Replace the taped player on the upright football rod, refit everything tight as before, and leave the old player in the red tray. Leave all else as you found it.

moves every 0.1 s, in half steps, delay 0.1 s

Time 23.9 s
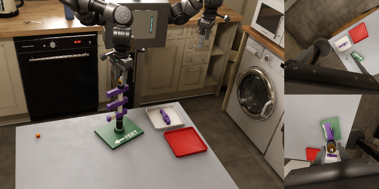C536 R488683527500600500442500581038e435600559 L587658587500600500456500410110e624582640

R500498500500612500500e500498500
R500500502500612500500e498500500
R500502500500612498500e500498502
R500500500500612500500e502496502
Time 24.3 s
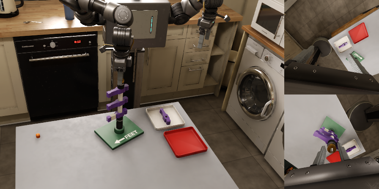C536 R488683527500600500516500599038e435600559 L587658587500600500456500410110e624582640

R500498500500610500500
R500500502500602500500e498502500
R498502500500586498500e500498502
R500500500500560500500
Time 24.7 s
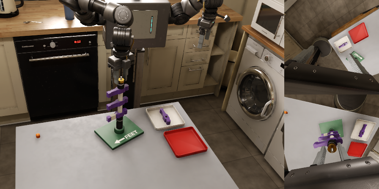C536 R488683527500600500579500562038e435600559 L587658587500600500456500410110e624582640

R500498500500530500500
hold
hold
R500500500500498500462
hold
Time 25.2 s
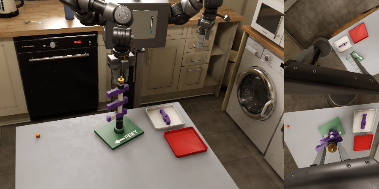C536 R488683527500600500589500545038e435600559 L587658587500600500456500410110e624582640

hold
hold
hold
hold
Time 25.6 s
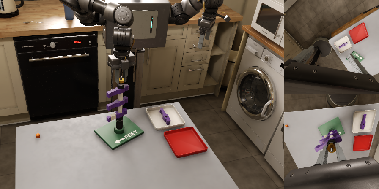C536 R488683527500600500589500546025e435600559 L588658587500600500456500410110e624582640

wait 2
R496496499500486500500
R496494499500466500500
R496494499500432500500e504482511
R496494499500406500500
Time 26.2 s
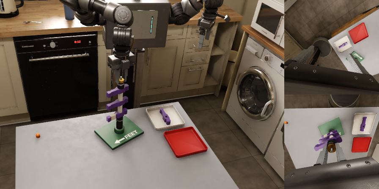C536 R488683527500600500584500555025e435600559 L588658587500600500456500410110e624582640

R496494499500392500500
R496494499500388500500e509476518
R496494499500386500500
R498494500500386500500e504488509
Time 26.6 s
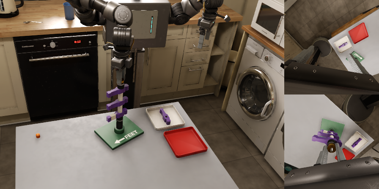C536 R488683527500600500528500596025e437596561 L588658587500600500456500410110e624582640

R498494500500386500500
R498494502500386500500e500498502
R498494502500386500500
R496494501500386500500e496500499
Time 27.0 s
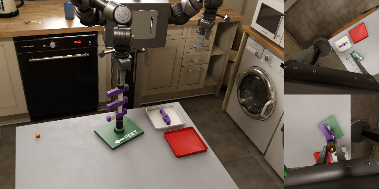C536 R488683527500600500452500588025e438594563 L587658587500600500456500410110e624582640

R496494501498388500500
R496494501498388500500e496500499
R496494501500388500500
R496494501500388500500e498498502
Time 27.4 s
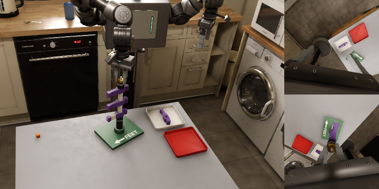C536 R489683527500600500404500528025e438594563 L588658587500600500456500410110e624582640

R496494501500386500500
R496494501500386500500e496500501
R496494501500388500500
R496494501500388500500e494500501
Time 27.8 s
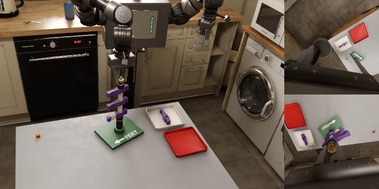C536 R489683527500600500413500451025e438594563 L588658587500600500456500410110e624582640

R496496501500386500500
R496496501500388500500e494500499
R494496501500388500500
R494496501500388500500e494500501
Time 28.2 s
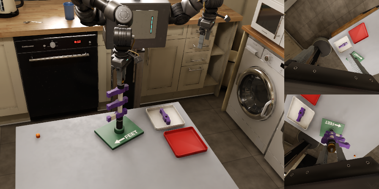C536 R489683527500600500473500404025e438594563 L588658587500600500456500410110e624582640

R494496501500386500500e496500501
R494496501500388500500e494502499
R494496501500390500500
R494496499500390500500
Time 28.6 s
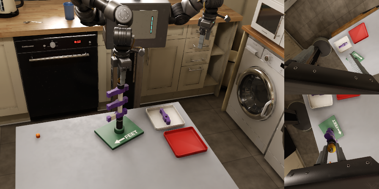C536 R489682527500600500549500413025e438594563 L588658587500600500456500410110e624582640

R494496499500404500500
R494496499500426500500
R494496499500456500500
hold
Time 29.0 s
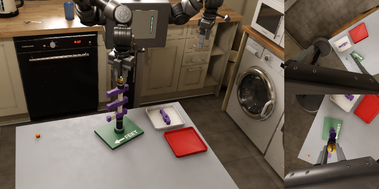C536 R489682527500600500592500461025e439592564 L588658587500600500456500410110e624582640

hold
hold
R496496499500502500513
hold
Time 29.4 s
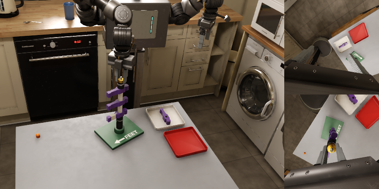C536 R489682527500600500595500469025e439591565 L588658587500600500456500410110e624582640

hold
hold
R500500500500508500500
R500502500500522500500
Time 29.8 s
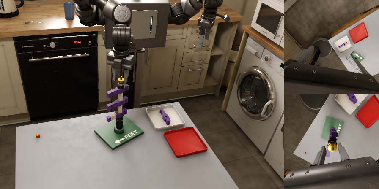C536 R488682527500600500595500468038e439591565 L587658587500600500456500410110e624582640

R500502500500550500500
R500500500500582500500
R500500500500602500500
R500500502500610500500
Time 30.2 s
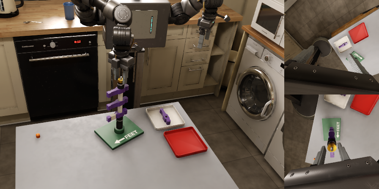C536 R488682527500600500573500432038e438593564 L587658587500600500456500410110e624582640

R500500500500612500500
R500500500500612500500
R500500500500612500500
R500500500500612500500
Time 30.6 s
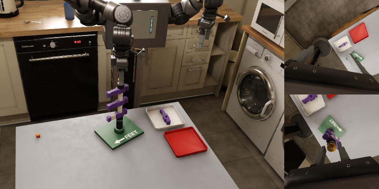C536 R488682527500600500504500400038e436597560 L587658587500600500456500410110e624582640

R500500500500612500500e498506498
R500500502500610500500
R500498502500610500500e500496502
R500500502500612500500e500498500
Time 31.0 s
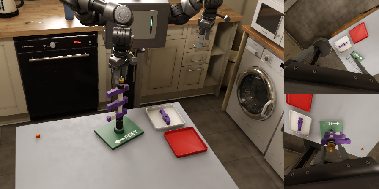C536 R488682527500600500432500427038e435600559 L587658587500600500456500410110e624582640

R500500500500612500500e502496502
R500502500500614500500e500500500
R500500500500614500500e500498502
R500500500500612500500e502498502
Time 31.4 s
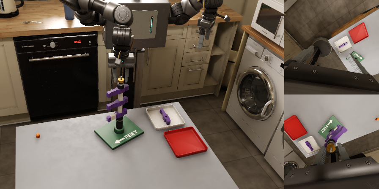C536 R488682527500600500400500497038e435599559 L587658587500600500456500410110e624582640

R500500500500612500500
R500498500500612500500e500498500
R498500500500614500500
R500498500500612500500e501494504
